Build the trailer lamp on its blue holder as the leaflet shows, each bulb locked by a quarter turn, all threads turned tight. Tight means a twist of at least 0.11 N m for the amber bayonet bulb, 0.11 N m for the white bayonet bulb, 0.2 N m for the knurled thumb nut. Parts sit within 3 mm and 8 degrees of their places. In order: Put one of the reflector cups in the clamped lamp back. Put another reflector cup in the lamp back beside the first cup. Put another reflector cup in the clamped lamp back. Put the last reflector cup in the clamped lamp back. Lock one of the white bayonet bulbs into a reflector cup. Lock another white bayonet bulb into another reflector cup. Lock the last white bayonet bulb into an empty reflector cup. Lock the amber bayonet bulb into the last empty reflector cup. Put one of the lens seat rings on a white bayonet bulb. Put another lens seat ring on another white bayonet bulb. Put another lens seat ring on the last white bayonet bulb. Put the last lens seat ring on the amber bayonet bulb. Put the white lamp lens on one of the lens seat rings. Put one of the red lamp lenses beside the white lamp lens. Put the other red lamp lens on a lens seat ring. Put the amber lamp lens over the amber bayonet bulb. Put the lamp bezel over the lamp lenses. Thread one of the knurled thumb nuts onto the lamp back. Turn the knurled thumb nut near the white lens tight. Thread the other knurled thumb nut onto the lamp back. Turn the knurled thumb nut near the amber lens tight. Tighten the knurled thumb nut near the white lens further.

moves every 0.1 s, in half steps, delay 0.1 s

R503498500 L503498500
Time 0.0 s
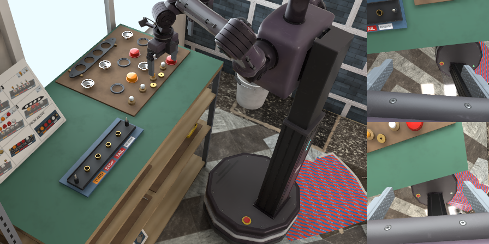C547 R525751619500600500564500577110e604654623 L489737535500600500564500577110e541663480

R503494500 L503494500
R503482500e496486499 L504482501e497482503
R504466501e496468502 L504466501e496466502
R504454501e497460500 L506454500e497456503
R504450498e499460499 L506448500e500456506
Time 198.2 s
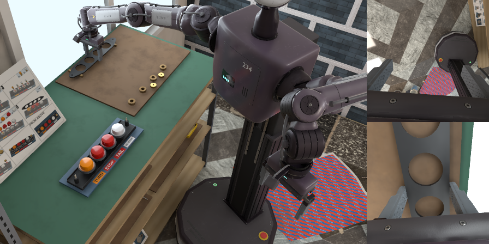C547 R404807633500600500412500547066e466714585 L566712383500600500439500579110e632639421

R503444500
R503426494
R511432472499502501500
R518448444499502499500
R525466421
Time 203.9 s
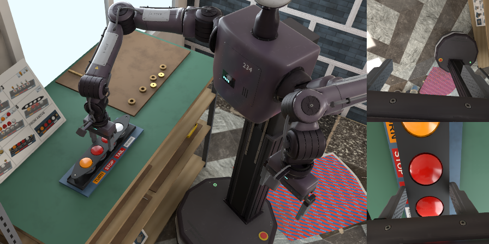C547 R435797490500600500412500547066e453700556 L566712383500600500439500579110e632639421

R500502503
hold
hold
R503498500
R503504500
R501508501
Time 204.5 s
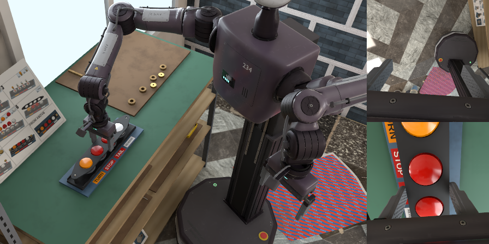C547 R434797490501600500412500547066e453700556 L566712383500600500439500579110e632639421

R501510501
R501508501
hold
hold
R503500503
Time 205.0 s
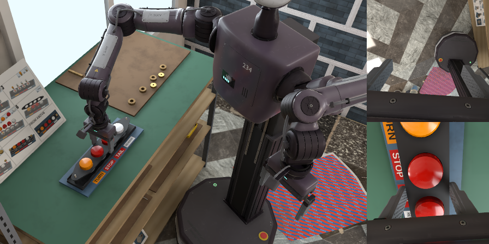C547 R434800490500600500412500547066e453701555 L566712383500600500439500579110e632639421

hold
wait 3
R502502504
hold
hold
hold
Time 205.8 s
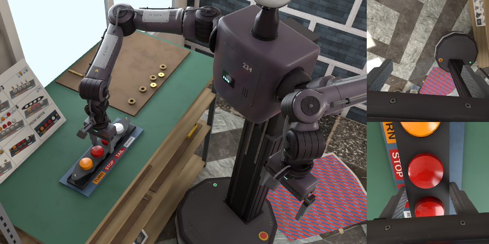C547 R435800490500600500412500547066e453701556 L566712383500600500439500579110e632639421

R501500501500500500512
hold
hold
hold
hold
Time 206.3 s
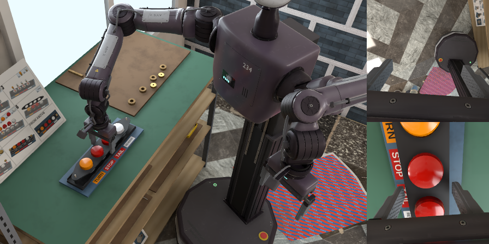C547 R435800490500600500412500547078e453701555 L566712383500600500439500579110e632639421

hold
R503496503
R503484503
R502470504
R506450514
R516440533500496500500
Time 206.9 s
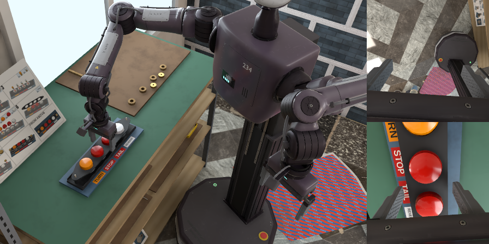C547 R435796491500600500412500547078e453700557 L566712383500600500439500579110e632639421

R532460572500476500500
R547486606500452500460
R555498622500432500500
R557502626500418500500
R555504624501410499500
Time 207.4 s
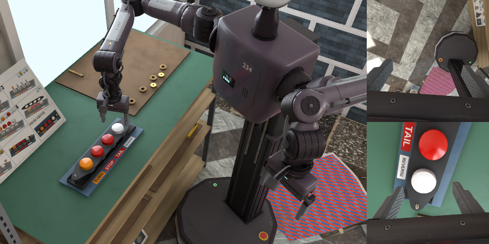C547 R446789515500600500400500507078e461696580 L566712383500600500439500579110e632639421

R556504623503404500500
R556504617500404500500
R553504612500406500500
R553504612500408500500
R553502612500412500500e615458552
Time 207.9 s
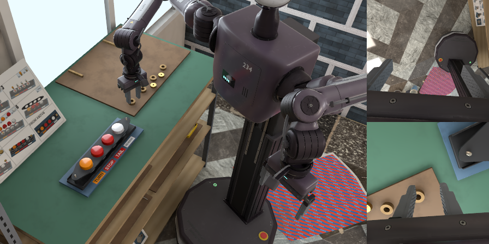C547 R460790548500600500432499426038e488696609 L566712383500600500439500579110e632639421

R552502616500416500500e611428535
R553502620501418501500
R549506613501432501500
R547516601500452500500
R534532570500474500500e541484499
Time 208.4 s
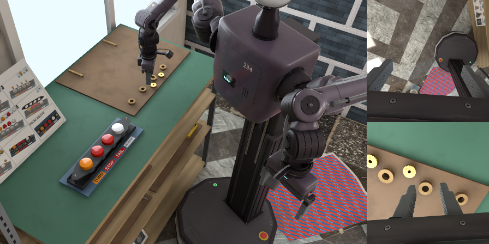C547 R474792580500600500498500400038e519680618 L566712383500600500439500579110e632639421

R515550532500490500500e497510503
R503552508e473518503
R500542503e476514503
R501524499
hold
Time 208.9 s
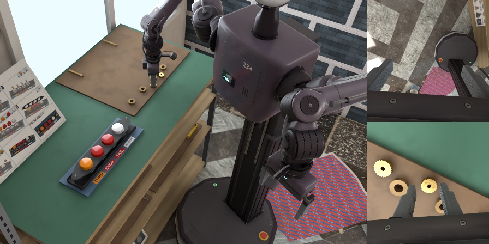C547 R477804587500600500506500400038e520681618 L566712383500600500439500579110e632639421

R503498500
hold
hold
hold
hold
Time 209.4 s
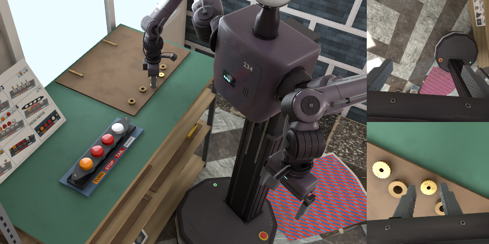C547 R477804587500600500506500400038e519681618 L566712383500600500439500579110e632639421

R501498499
R501498499
hold
hold
R501500501
R501508501
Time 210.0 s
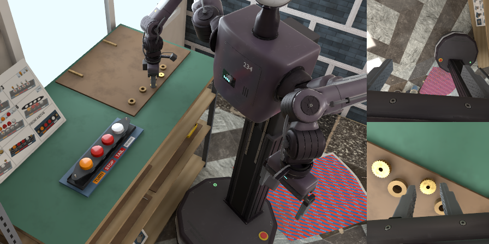C547 R477804587500600500506500400038e519681618 L566712383500600500439500579110e632639421

R503516500
R503520500
R501518501
R503510500
R503502500
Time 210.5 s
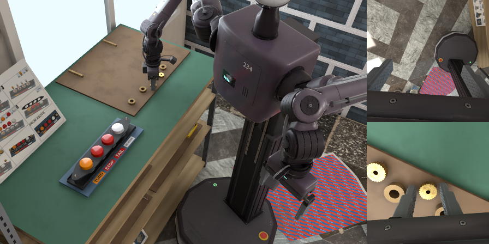C547 R477808587500600500506500400038e516683618 L566712383500600500439500579110e632639421

hold
R501498501500500500482
hold
hold
hold
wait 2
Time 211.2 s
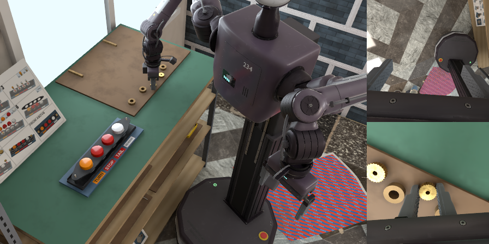C547 R477808587500600500506500400026e516683618 L566712383500600500439500579110e632639421

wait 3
R501486499
R498474490500498500500
R491464465500488500500e500500500
R481458440500472500500e484508499
R472460424500442500500e459512495
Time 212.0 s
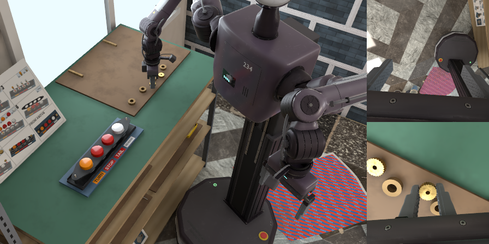C547 R476803583500600500510500400026e517682618 L566712383500600500439500579110e632639421

R468466415500414500500e437516489
R470472420500402500500e433518485
R472476426500400500500e437524484
R476478430500402500500
R476476430500402500500
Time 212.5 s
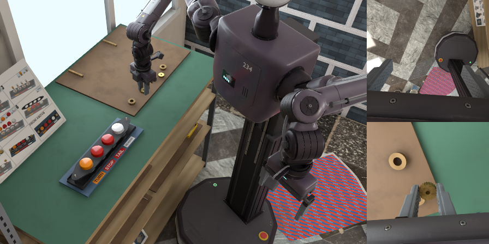C547 R467795562500600500577500437026e502687615 L566712383500600500439500579110e632639421

R476476430500400500500
R475476429500400500500
R472476424500400500500
R469476418500404500500
R469482418500426500500
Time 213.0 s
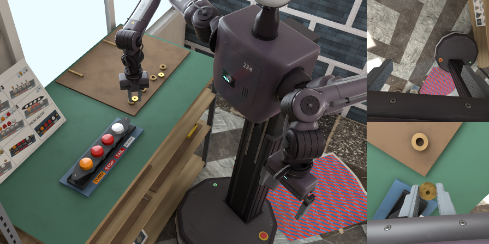C547 R461789544500600500598500519026e483694606 L566712383500600500439500579110e632639421

R473490425500452500500
R483504450500476500500
R493514478499492501500
R501510496
hold
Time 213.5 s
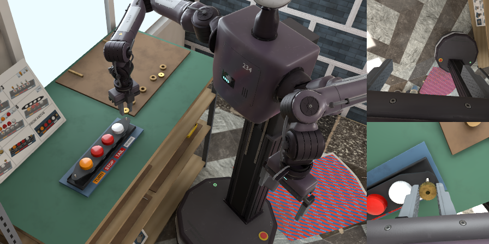C547 R453788525500600500576500564026e470700593 L566712383500600500439500579110e632639421

hold
hold
hold
R501500499
R501502499
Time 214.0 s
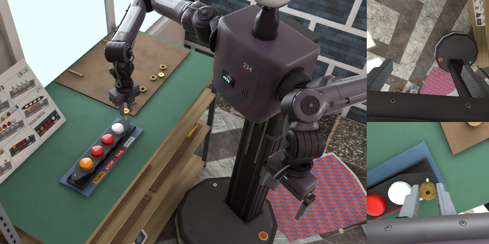C547 R453788525500600500577500564026e470700594 L566712383500600500439500579110e632639421

R501504501
R501508501
R501510501
R501510501
R501508501
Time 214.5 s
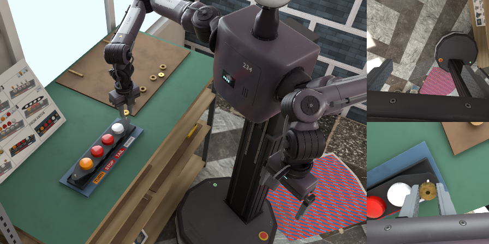C547 R453790525500600500577500564026e470701593 L566712383500600500439500579110e632639421

R501508501
R501510501e494496492
R503510500
R501508499
R503510503
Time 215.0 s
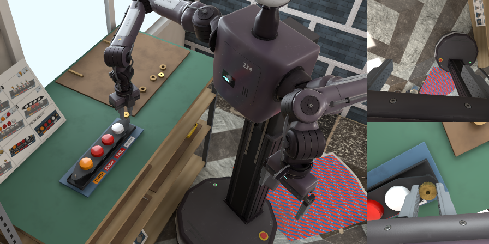C547 R453793525500600500577500564026e469701592 L566712383500600500439500579110e632639421

R501510501
R501510501
R501508501
R501504501
hold
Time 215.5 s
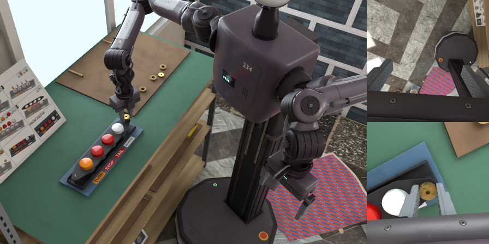C547 R453796525500600500576500564026e469701592 L566712383500600500439500579110e632639421

hold
hold
R501500501500548500500
R501500501500596500500
R501500501500612500500
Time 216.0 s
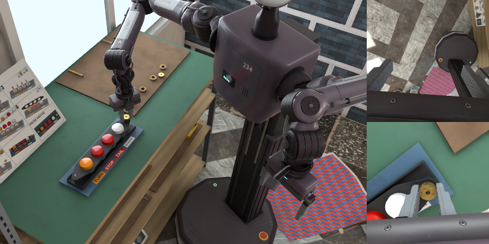C547 R453796525500600500585500552026e469702592 L566712383500600500439500579110e632639421

R501500501500614500500
R501500501500614500500
R501500501500612500500
R501500501500612500500
R501500501500614500500
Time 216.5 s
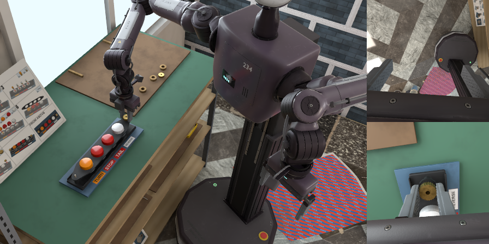C547 R453796525500600500580500440026e469702592 L566712383500600500439500579110e632639421

R501500501500614500500
R501500501500614500500
R501500501500612500500e497498497
R503500500500612500500
R503500500500614500500
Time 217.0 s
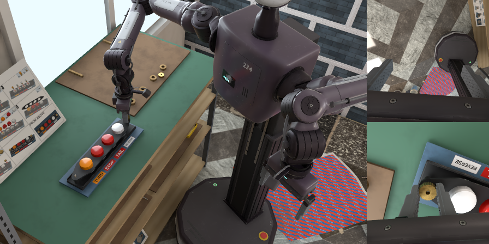C547 R453796525500600500494500400026e469703592 L566712383500600500439500579110e632639421

R503500500500614500500
R501500501500614500500
R501500501500612500500
R501500501500612500500
R501500501500612500500
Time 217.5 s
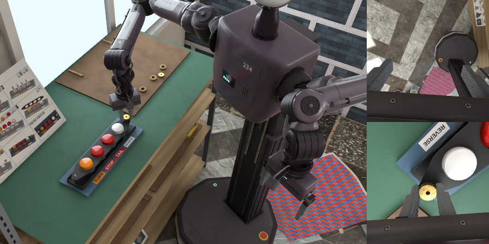C547 R453796525500600500405500469025e470703592 L566712383500600500439500579110e632639421

R501500501500614500500
R501500501500614500500e496496496
R501500501500614500500
R501500501500614500500
R501500501500614500500
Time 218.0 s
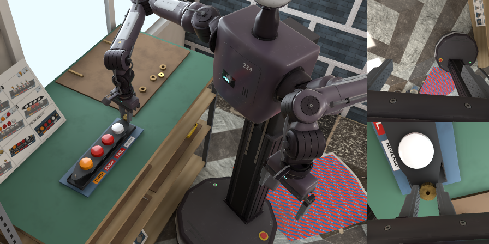C547 R453796525500600500429500570025e469703592 L566712383500600500439500579110e632639421

R501500501500604500510
R501500501500564500508
R501500501500522500500
hold
R503500500500492500500
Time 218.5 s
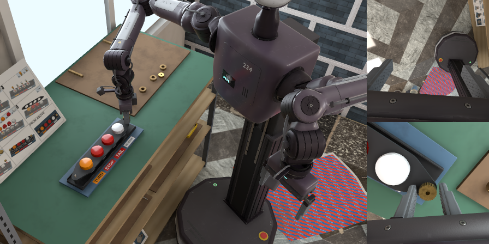C547 R453797525500600500483500599035e470704592 L566712383500600500439500579110e632639421

R503500500500450500500
R501498501500406500500
R500498500500390500500
R501498501500386500500
R503498500500386500500
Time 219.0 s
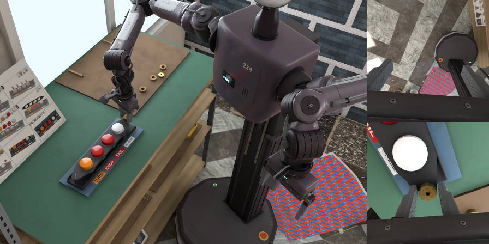C547 R453797525500600500431500572033e469704592 L566712383500600500439500579110e632639421

R503498500500386500500
R501500501500384500500e497496497
R501500501500384500500
R501498501500386500500
R501498501500386500500
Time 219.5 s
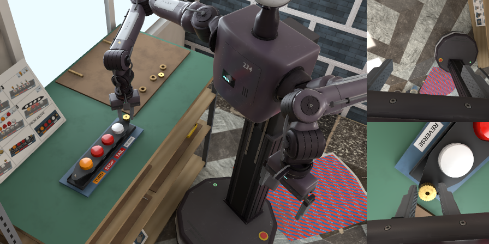C547 R453797525500600500404500470033e469703592 L566712383500600500439500579110e632639421

R501498501500386500500
R501498501500386500500
R503498500500386500500
R503500500500386500500
R501500501500386500500e497494500
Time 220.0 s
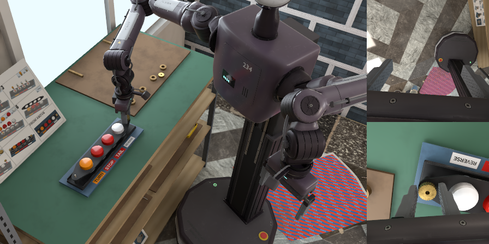C547 R453796525500600501494501400033e469703592 L566712383500600500439500579110e632639421

R501498501499386499500
R500498500497386500500
R501500501499386501500
R501498501500386500500
R503498500500394500487
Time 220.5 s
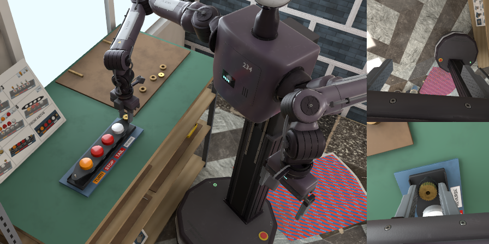C547 R453797525500600500586500450033e469703592 L566712383500600500439500579110e632639421

R503498500500434500500
hold
hold
hold
hold
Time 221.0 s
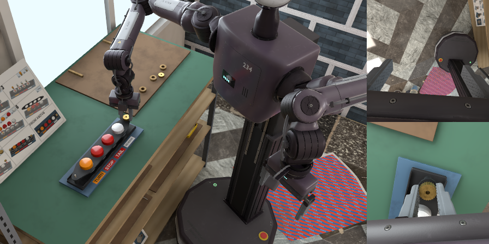C547 R453796525500600500599500487025e469703592 L566712383500600500439500579110e632639421

R501500501500508500500
R501500501500548500500
R501500501500592500500
R501500501500610500500
R501500501500614500500e497496497
